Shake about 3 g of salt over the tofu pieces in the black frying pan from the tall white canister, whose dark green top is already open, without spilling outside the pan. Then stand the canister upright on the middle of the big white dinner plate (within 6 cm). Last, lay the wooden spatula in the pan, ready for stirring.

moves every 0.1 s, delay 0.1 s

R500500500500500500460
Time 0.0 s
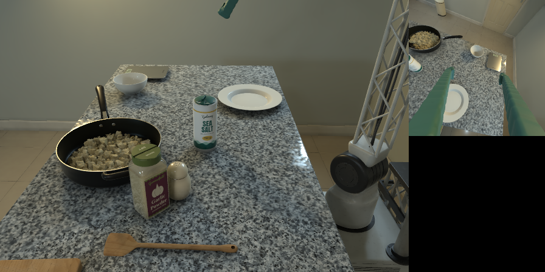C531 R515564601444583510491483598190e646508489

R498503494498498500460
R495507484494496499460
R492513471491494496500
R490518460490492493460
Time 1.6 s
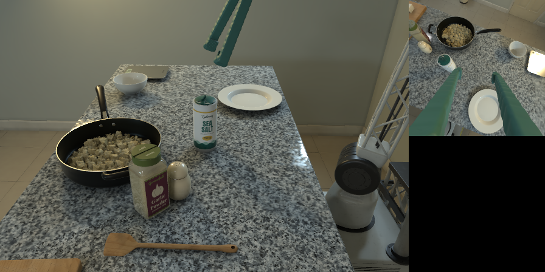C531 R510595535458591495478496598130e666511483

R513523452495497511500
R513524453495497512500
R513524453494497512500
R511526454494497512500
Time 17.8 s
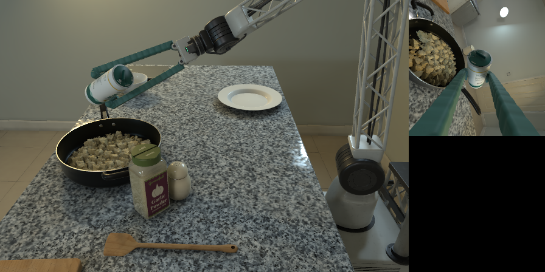C531 R421610503409535479459418539075e626509500

R536501525489514496500
R537502525489514495500
R538503525488514496500
R539503525488514496500
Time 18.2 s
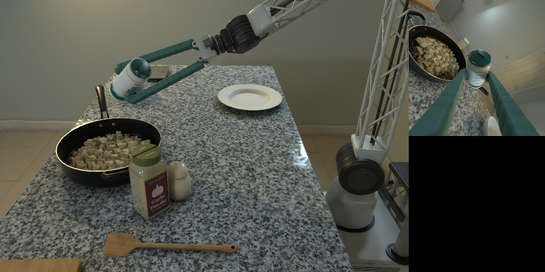C531 R436611514408537492465429561075e642508496

R539504525489515496500
R540504525489515496500
R540505525489515497500
R541505524489515497500
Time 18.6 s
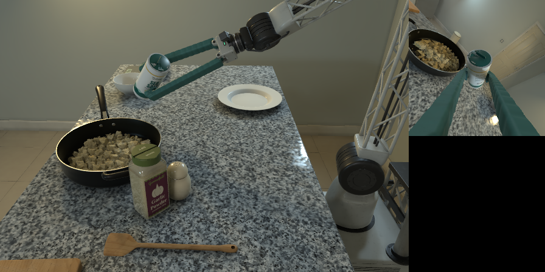C531 R453613525409541504477442579075e659509491

R541506523489515497500
R541506522490515497500
R541505522490515497500
R541505522490516497500
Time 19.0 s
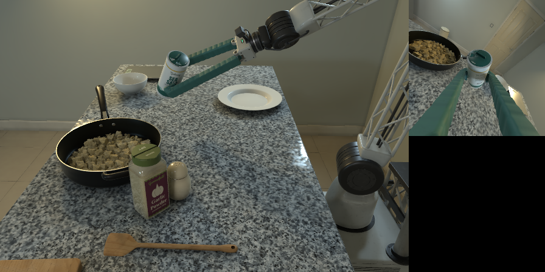C531 R471616535413546516494457590075e675512487

R541504522490517497500
R541503522490517498500
R541502522491517498500
R539502523491517498500
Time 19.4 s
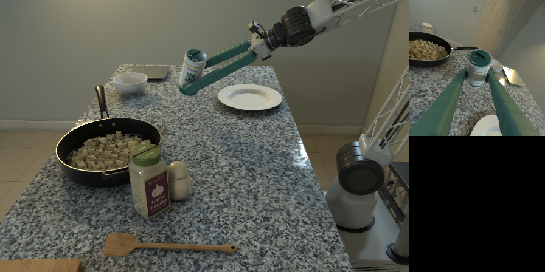C531 R489619544420552529515471595075e689516484

R538502523492518498500
R537501522493518499500
R536499523494518500500
R535500522494519500500
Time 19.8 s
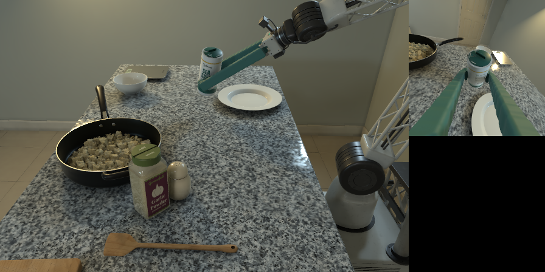C531 R506621553430558541539483590075e699519483

R534502522495519500500
R534504522495519500500
R536506521495519500500
R539508523494518499500
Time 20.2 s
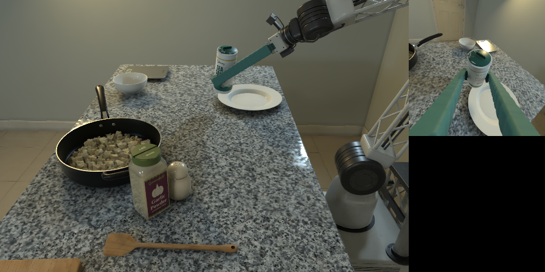C531 R521623562442562553562491578075e704520486

R541510524493518499500
R541512525493517498500
R538513526493516498500
R529512520494513498500
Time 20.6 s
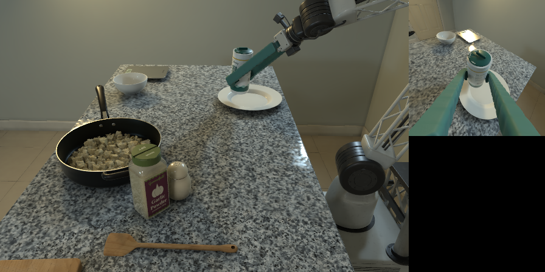C531 R540629573458569559581499559075e704521478

R520510514497510498500
R510505508499505498500
hold
hold
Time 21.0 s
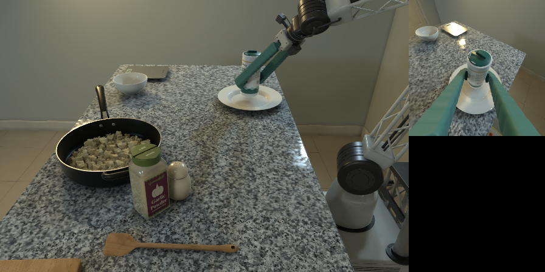C531 R548633578466573559587500549075e701520476

hold
hold
hold
R500504500
